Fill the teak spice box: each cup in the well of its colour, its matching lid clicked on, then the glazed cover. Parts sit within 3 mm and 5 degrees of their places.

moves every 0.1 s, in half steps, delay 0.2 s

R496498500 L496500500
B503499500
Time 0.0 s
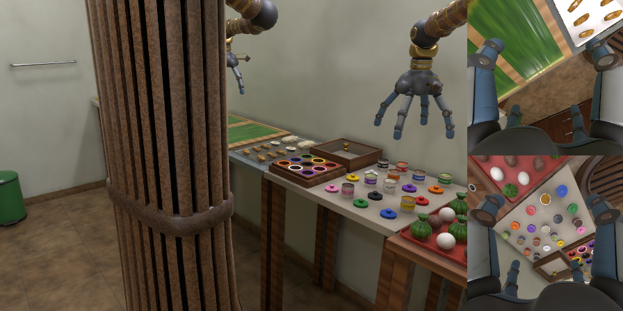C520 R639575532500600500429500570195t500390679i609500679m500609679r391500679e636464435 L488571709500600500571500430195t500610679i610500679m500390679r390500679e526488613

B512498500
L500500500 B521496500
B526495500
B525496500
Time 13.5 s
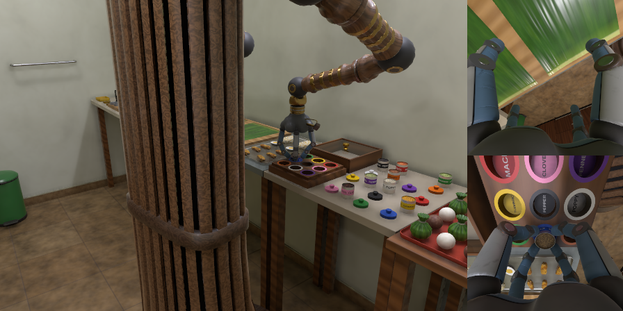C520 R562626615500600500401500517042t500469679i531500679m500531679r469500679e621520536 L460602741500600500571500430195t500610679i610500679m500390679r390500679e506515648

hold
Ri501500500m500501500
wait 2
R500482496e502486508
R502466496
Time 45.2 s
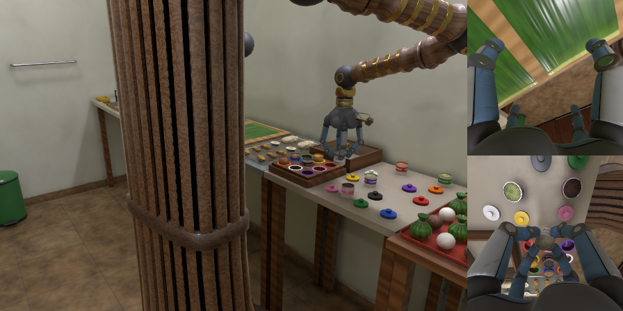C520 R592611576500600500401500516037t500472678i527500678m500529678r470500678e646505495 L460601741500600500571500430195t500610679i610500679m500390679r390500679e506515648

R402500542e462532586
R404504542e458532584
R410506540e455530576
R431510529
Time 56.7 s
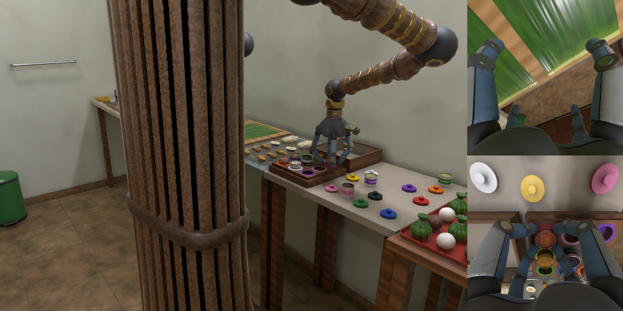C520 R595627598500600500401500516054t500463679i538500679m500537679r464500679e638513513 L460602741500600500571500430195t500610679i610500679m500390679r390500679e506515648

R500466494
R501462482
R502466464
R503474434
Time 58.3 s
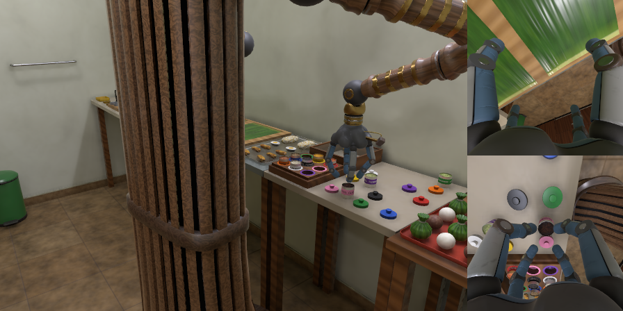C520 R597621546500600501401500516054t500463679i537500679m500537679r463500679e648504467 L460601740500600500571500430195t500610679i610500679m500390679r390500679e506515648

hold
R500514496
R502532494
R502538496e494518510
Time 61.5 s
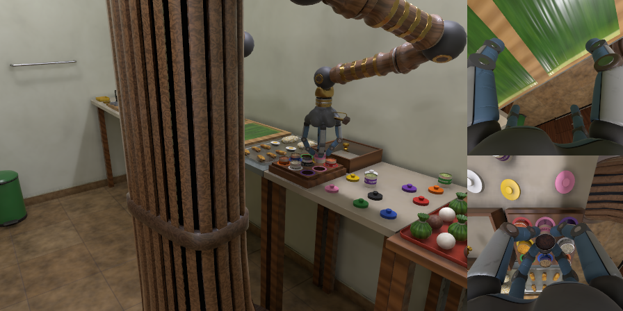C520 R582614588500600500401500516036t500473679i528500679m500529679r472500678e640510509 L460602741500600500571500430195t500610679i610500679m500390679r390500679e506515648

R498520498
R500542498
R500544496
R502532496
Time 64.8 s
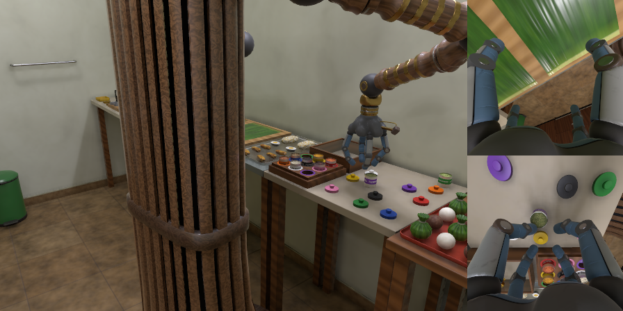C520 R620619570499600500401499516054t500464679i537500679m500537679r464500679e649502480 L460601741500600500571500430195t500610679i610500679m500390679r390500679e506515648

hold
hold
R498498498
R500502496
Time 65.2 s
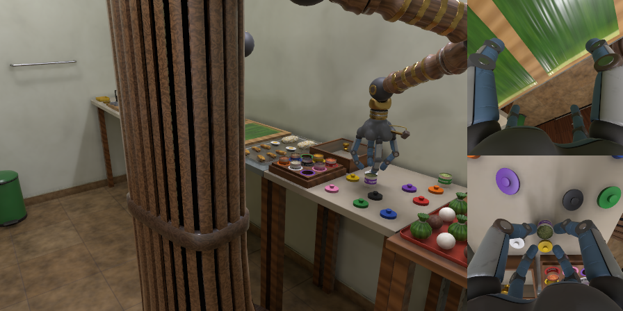C520 R626621567500600500401500516054t500464679i537500679m500537679r464500679e649503477 L460601741500600500571500430195t500610679i610500679m500390679r390500679e506515648

R500516496
R500530496e495516514
R498536498
R500532500t500502500i497500500m500497500r502500500
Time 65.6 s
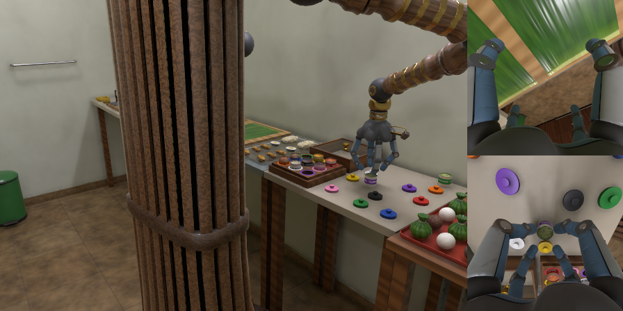C520 R626623567500600500401500516054t500464679i537500679m500537679r464500679e648504477 L460601741500600500571500430195t500610679i610500679m500390679r390500679e506515648

R498524498t500505500i495500500m500495500r504500500
R500514496i495500500
R498508496t500505500i495500500m500495500r505500500
Rt500504500i495500500m500495500r505500500
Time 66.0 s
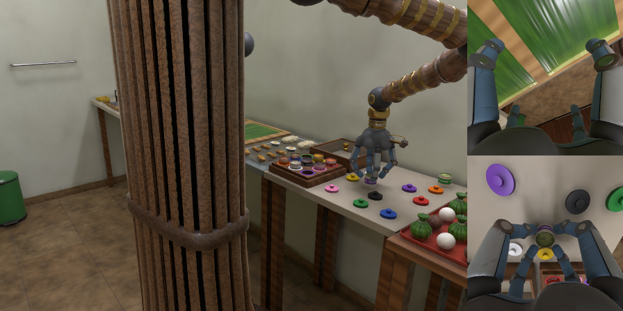C520 R626630567500600500401500516050t500465679i535500679m500535679r465500679e647507479 L460602741500600500571500430195t500610679i610500679m500390679r390500679e506515648

R500500498t500504500i495500500m500495500
Rt500505500i494500500m500495500r505500500
Rt500502499i496500498m500496498r504500498
Rt500507496i488500494m500488494r511500494
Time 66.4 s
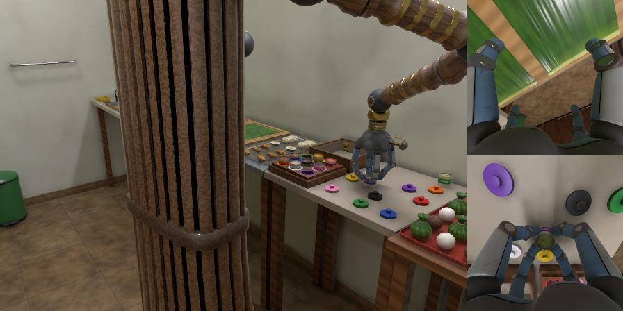C520 R626631567500600500401500516040t500470679i530500679m500531679r469500679e647508479 L460601741500600500571500430195t500610679i610500679m500390679r390500679e506515648

R498498498t500512493i481500489m500480489r519500490
R496482500t500514493i479500489m500479489r520500490
R488464501m499480490
R462452504i481500490
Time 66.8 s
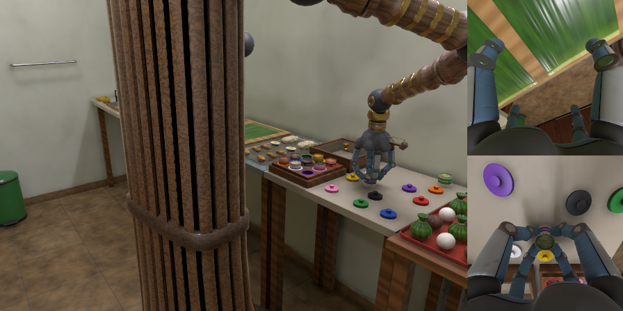C520 R625631567500600500401500516037t500472678i528500678m500529678r471500678e647508479 L460602741500600500571500430195t500610679i610500679m500390679r390500679e506515648

R436448511
R417452516e500492538
R405462516e496498548
R399472518
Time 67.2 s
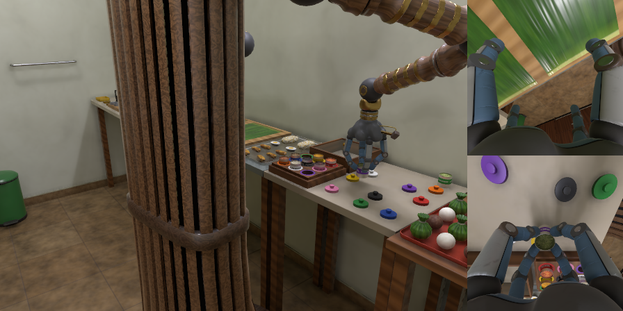C520 R616621569500600500401500516037t500472678i528500678m500529678r471500678e648505480 L460601740500600500571500430195t500610679i610500679m500390679r390500679e506515648

R399476518
R399480516
R399484516500500500500
R399490516
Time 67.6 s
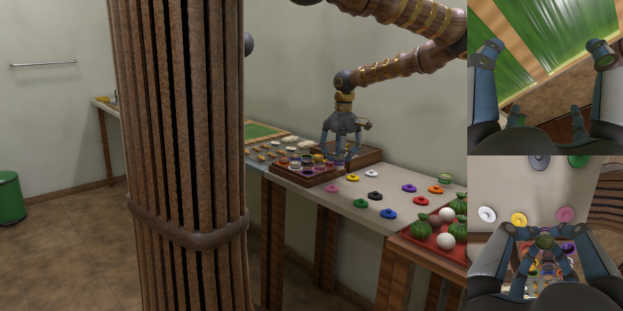C520 R594614574500600500401500516037t500472678i528500678m500529678r471500678e646506490 L460602741500600500571500430195t500610679i610500679m500390679r390500679e506515648

R407496516
R430502511e476520551
R456508506
R480506501
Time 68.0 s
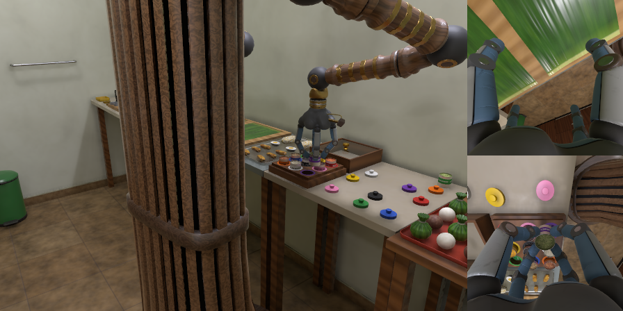C520 R571613578501600500401501516037t500472678i528500678m500529678r471500678e640513506 L460602741500600500571500430195t500610679i610500679m500390679r390500679e506515648

R494502496
hold
hold
R500520498
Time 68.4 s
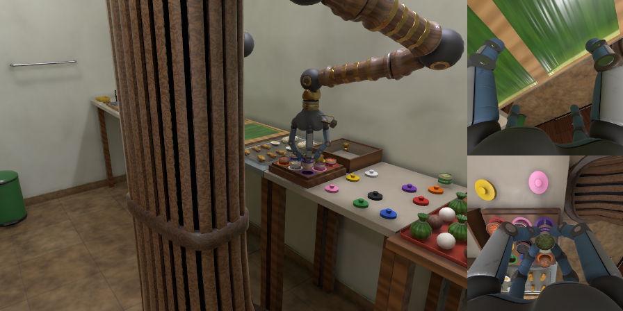C520 R568614578500600500401500516037t500472678i528500678m500529678r471500678e639514508 L460601741500600500571500430195t500610679i610500679m500390679r390500679e506515648

R500540500
R500540498
R502532496
R500526496
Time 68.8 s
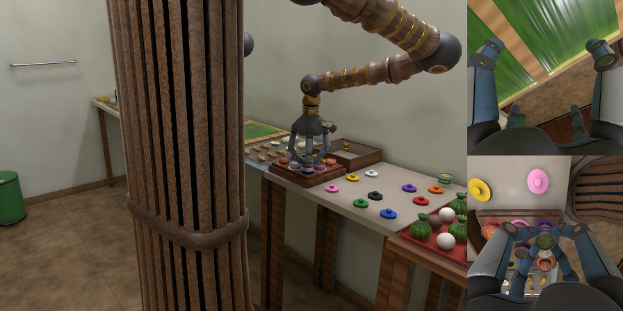C520 R568620579500600500401500516037t500472678i528500678m500529678r471500678e638517508 L460602741500600500571500430195t500610679i610500679m500390679r390500679e506515648

R500522498
R500516498
R500510496t500510495i485501493m499485493r515499493
R500506496t500503499i495500498m500495498r505500498
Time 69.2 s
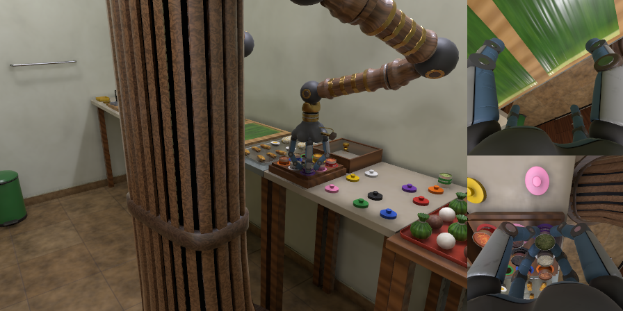C520 R569626579500600500401500516037t500472678i528500678m500529678r471500678e636520507 L460601741500600500571500430195t500610679i610500679m500390679r390500679e506515648

Rt500499500i501500500m500501500r499500500
R500500498t500499500i501500500m500501500r499500500
R500500498t500498500i502500500m500502500r498500500
Rt500498500i502500500m500502500r498500500
Rt500494500i507500500m500506500r494500500
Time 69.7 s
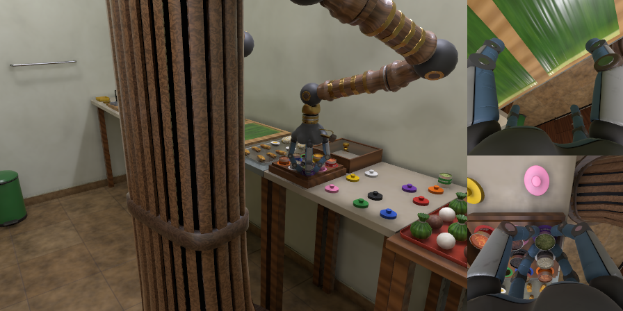C520 R569627578500600500401500516042t500470679i530500679m500531679r469500678e636521507 L460602741500600500571500430195t500610679i610500679m500390679r390500679e506515648

hold
Rr496500500
R500496496t500498500
R500482496
R504466498t500501500i499500500m500499500r501500500
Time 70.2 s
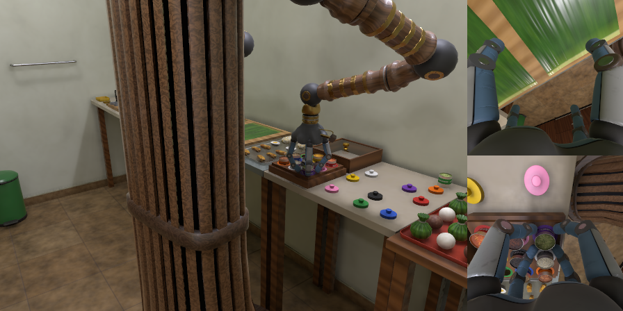C520 R569627579500600500401500516052t500464679i536500679m500536679r464500678e636521507 L460602741500600500571500430195t500610679i610500679m500390679r390500679e506515648

R518464495502500498500t500503499i495500498m500495498r504500499
R538472492t500501500i498500500m500499500r501500500
R568480491502500498500t500503499i494500498m500494498r505500498
R590484488502500496500t500499501i501500501m500502501r499500501e530458459
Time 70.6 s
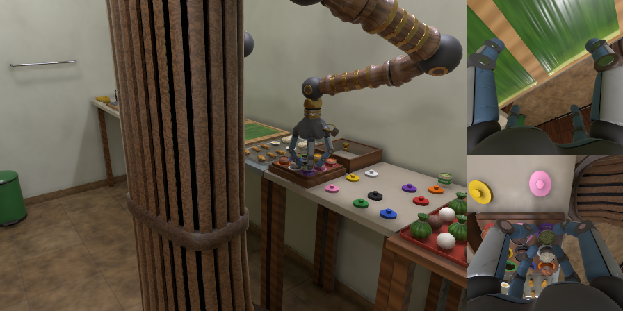C520 R571621578501600501401501516049t500465678i534500678m500534678r465500678e638518506 L460602741500600500571500430195t500610679i610500679m500390679r390500679e506515648

R603488486502500496500m500501501e530456453
R605490485504500496500e526460449
R603494484504500496500
R603496484502500496500
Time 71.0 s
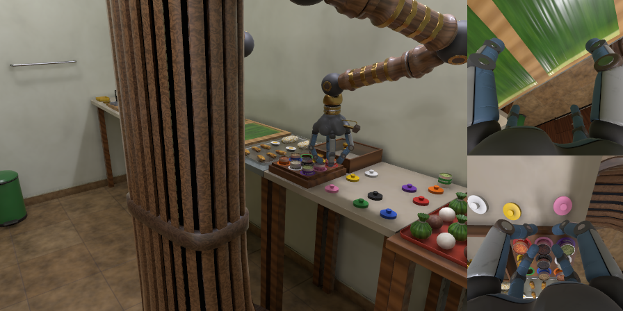C520 R591618576504600502401503516050t500465679i534500679m500534678r466500679e644510497 L460602741500600500571500430195t500610679i610500679m500390679r390500679e506515648

R605496485502500496500
R606496487504500496500
R603496486504500496500
R603498486504500494500e509476470
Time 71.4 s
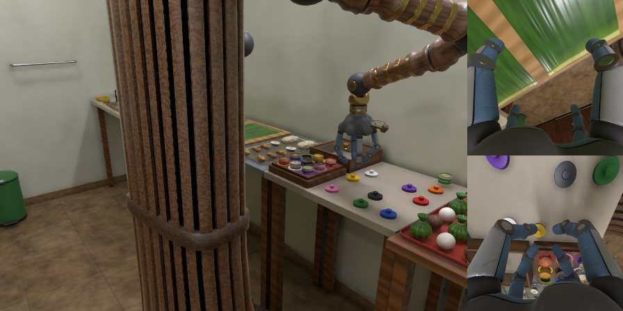C520 R615617573506600504401505516050t500465679i534500679m500535679r465500679e648503485 L460601741500600500571500430195t500610679i610500679m500390679r390500679e506515648

R605500485e507478476
R605500485504500496500e505484476
R603500486504500496500e503488478
R603500486504502494500e501492484
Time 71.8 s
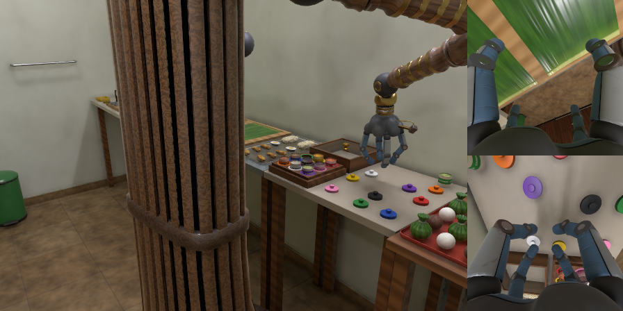C520 R638617571509599506402508516050t500465679i534500679m500535679r465500679e650497477 L460601741500600500571500430195t500610679i610500679m500390679r390500679e506515648

R603500486504502494500
R603502486504500496500
R603502486504500496500
R604504488
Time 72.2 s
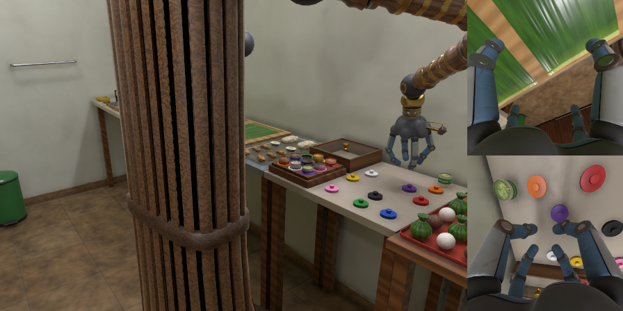C520 R662618568512599509402510517050t500465679i534500679m500535679r465500679e651495472 L460601741500600500571500430195t500610679i610500679m500390679r390500679e506515648

R600506488502500496500e499510514
R592508488e499510522
R570510491
R546510494
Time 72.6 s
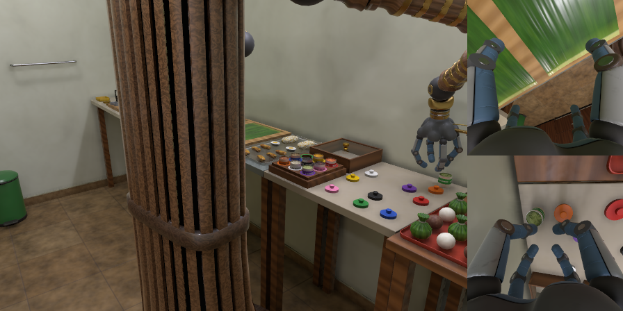C520 R685619565514599510402512517050t500465679i534500679m500535679r465500679e650496471 L460601740500600500571500430195t500610679i610500679m500390679r390500679e506515648

R520506495
hold
hold
hold
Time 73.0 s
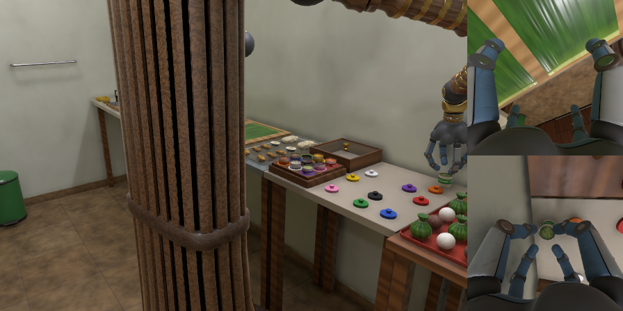C520 R694621564514599510402512517050t500465679i534500679m500535679r465500679e650498473 L460601741500600500571500430195t500610679i610500679m500390679r390500679e506515648

hold
hold
R498498500
hold
R498498500
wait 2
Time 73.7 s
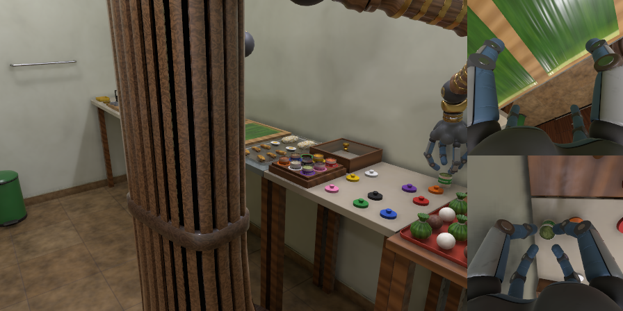C520 R693621565514598510402513517050t500465679i534500679m500535679r465500679e650498473 L460601741500600500571500430195t500610679i610500679m500390679r390500679e506515648

hold
R498514498
R498532500
R496538500
R498532498t500503500i497500500m500497500r503500500
R498522498t500505500i495500500m500495500r505500500
